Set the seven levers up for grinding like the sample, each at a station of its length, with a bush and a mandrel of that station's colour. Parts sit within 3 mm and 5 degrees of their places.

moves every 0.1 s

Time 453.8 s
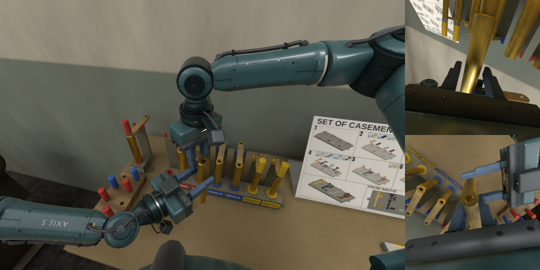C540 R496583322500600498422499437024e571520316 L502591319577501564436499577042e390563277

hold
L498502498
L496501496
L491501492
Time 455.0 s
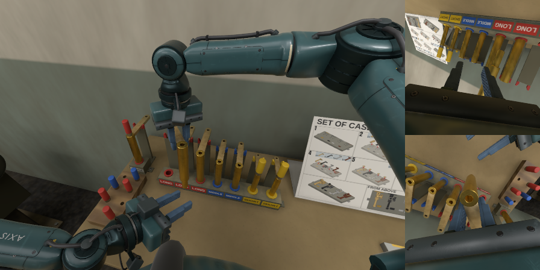C540 R482577333498600499407498463024e559518317 L488605307566538565427513567037e382554270

R472485530502525501500 L484524500476489513500e509479515
R476492531501525500500 L479516502477488513500e508468515
R478498533500525499500 L473510503477487512500
R481508534499524499500 L468506503478487512500
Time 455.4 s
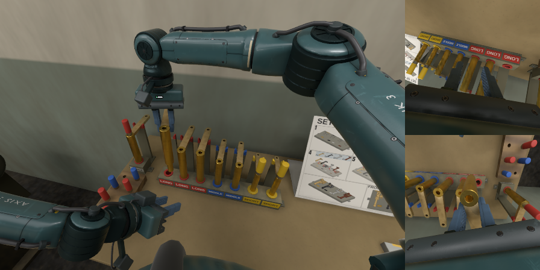C540 R472575347498600500400498499024e543519316 L477611308545569556414518548037e385541276

R484516533500523499500 L465501503479488512500e495467494
R490520526500518499500 L463498502480489511500e491477487
R495519515500512499500 L462496501481490511500e493480487
R499515505500506499500 L461495501481491511500e495481488
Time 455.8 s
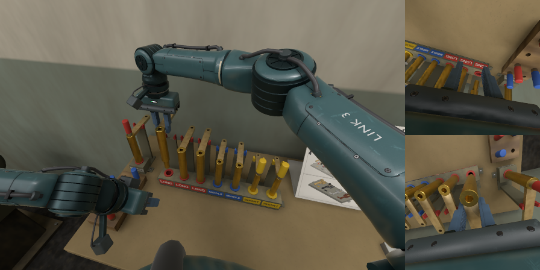C540 R467585357499600500403499523024e531527315 L461610310524589538405513529037e383529271

R501509501 L460494501481491512500e494486489
R501504500 L455494501482493512500
L448496501481496512500
L447501500483500510500
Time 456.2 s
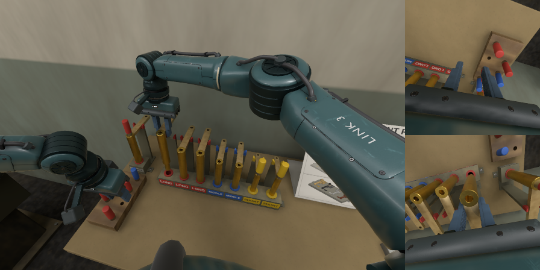C540 R467588357500600500403500523024e530529315 L443608311507598517402504519037e379524266

L453507499486503506500e489511487
L465512499491504504500e491515491
L481515499495503502500e497509498
L494514499e501506503
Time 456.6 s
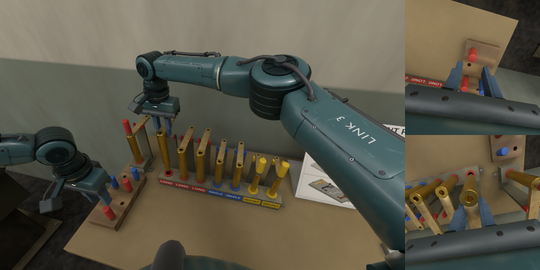C540 R467588357500600500403500523024e530529315 L428613310501600501403501523037e376528262

L499510500500500501500
L500506500
hold
hold
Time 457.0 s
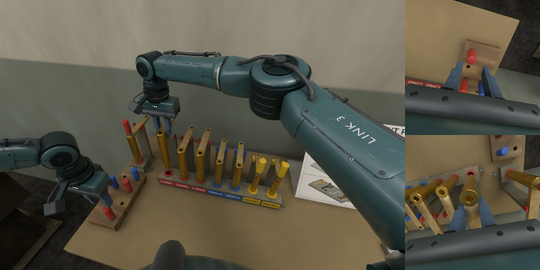C540 R467588357500600500403500523024e530529315 L427616310501600501403500523037e377530263

L501500499
hold
R501497498 L501501498
R501500497 L501504496499500500500
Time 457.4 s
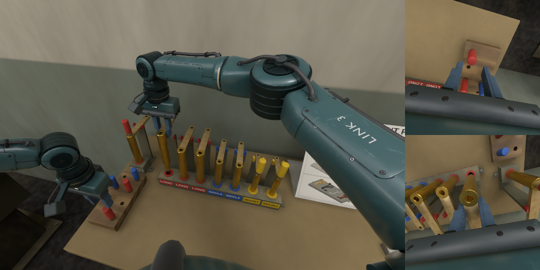C540 R468588357500600500403500523024e530529315 L428617310501600501403500523037e377530263

R501502498499500500500 L501509494
R500504498 L501514495
R499504499 L501518497e500513503
R500503499 L501519499500500501500e500518503
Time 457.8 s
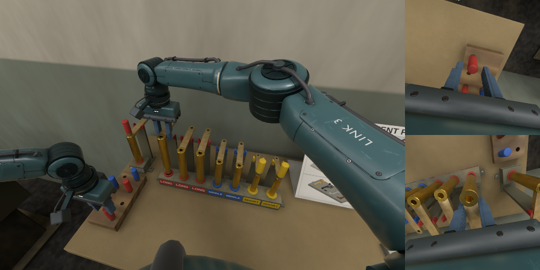C540 R468592356500600499403500523024e530531315 L428623309500600500403500523037e377533264

R500503499e501501500 L500518499e502514503
R500504499e500501500 L500514499500500500500
R500501500 L500509500500500500463
L500506499500500500500
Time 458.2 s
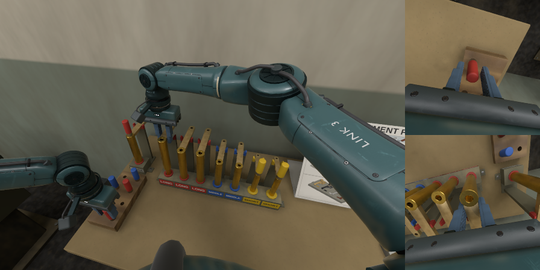C540 R468595356500600499403500523024e530532315 L428629308500600500403500523029e377538266

hold
R500496499
hold
hold
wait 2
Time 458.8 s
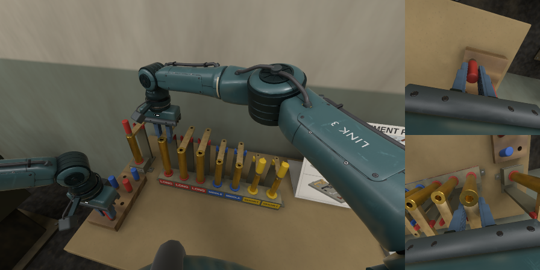C540 R467595356500600499403500523024e530533315 L428629308500600500403500523020e377538266

R501501499 L500495500
R500506499 L500491500
R500510499 L500483499
R500511499 L500475498
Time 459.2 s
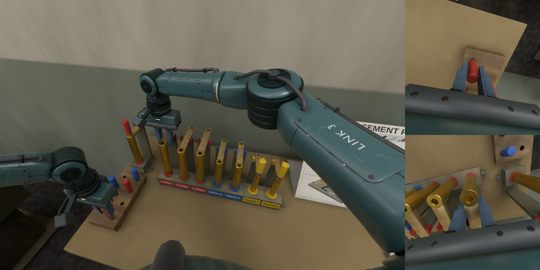C540 R467599356500600499403500523024e530535315 L428624308500600500403500523020e377536265

R501510498 L498464494499501500500
R500510498500500500514 L496455490
R500505499 L494452487e491480477
L492456486
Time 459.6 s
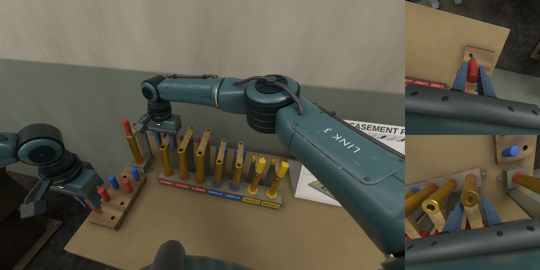C540 R467603356499600499403500523038e530537316 L426608305500600500403500524020e373529257

L493468490500499500500
L495481494
L498491497
R500500500
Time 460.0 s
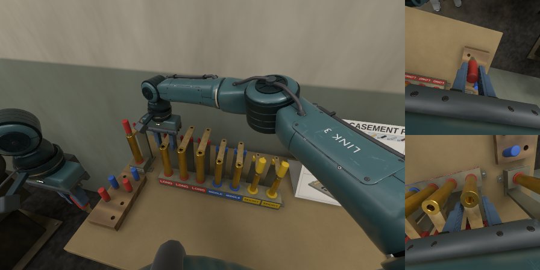C540 R467603356500600499403500523038e530537316 L424598302500600500403500523020e371527251

R500496500
R500491500e501492499
R500484500e501487499 L500500500
R499478499500499501500
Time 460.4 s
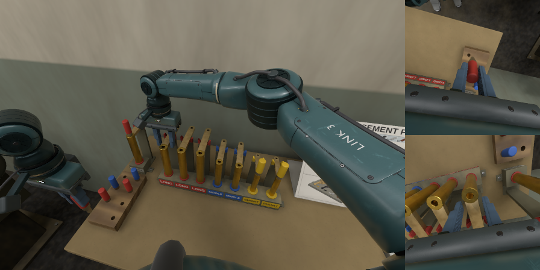C540 R467598356500600499403500523038e530535316 L424598302500600499403500523020e371527251

R493478498502492503500
R486481497504483504500
R475488494507475506500
R466495491509470507500
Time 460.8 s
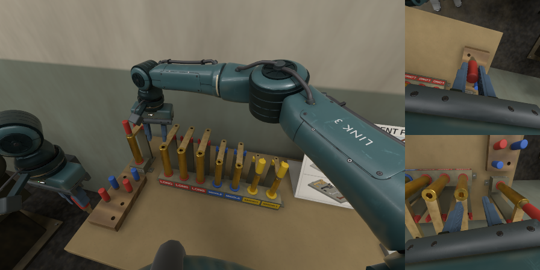C540 R459592354492599506400492494038e530531316 L424599302500600500403500523020e371527251

R462503491510468507500
R461509491511467506500e486506495
R463514491511467506500e487507495
R467517492512467506500e492511497
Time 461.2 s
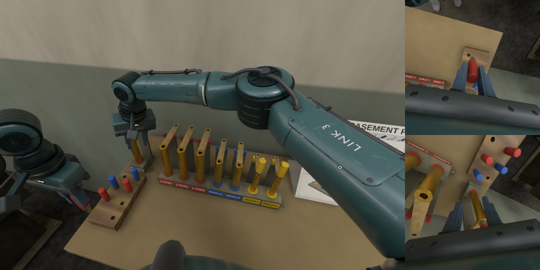C540 R443595350478596514417488446038e525533314 L424598302500600500403500523020e371527251

R474521492513468505500
R480525492514469504500
R488530494512474504500
R495533496510480503500
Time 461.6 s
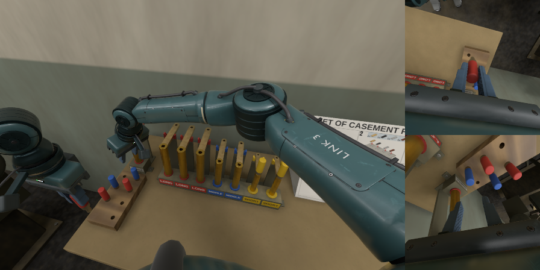C540 R436607347465592519447497415038e525540314 L424597302500600500403500523020e371527251

R498528498506489502500
R500519500
R500509500
R500503500
